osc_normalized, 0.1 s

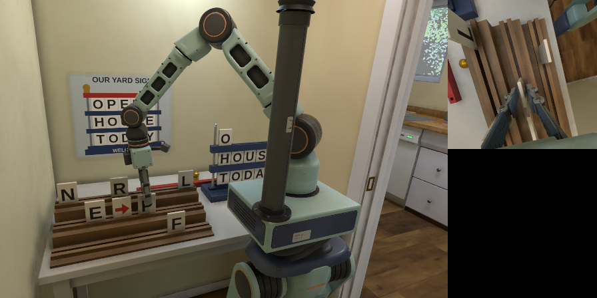R 328 355 117, 0 -11 -99, -100 -1 0, 24. Base. Camera -571 482 572, 87 -39 -30, -39 -92 6

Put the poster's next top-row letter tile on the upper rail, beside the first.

[0.000, 0.000, 0.000, 0.003, 0.006, 0.000, 0.65, 0.000, 0.000, 0.000]
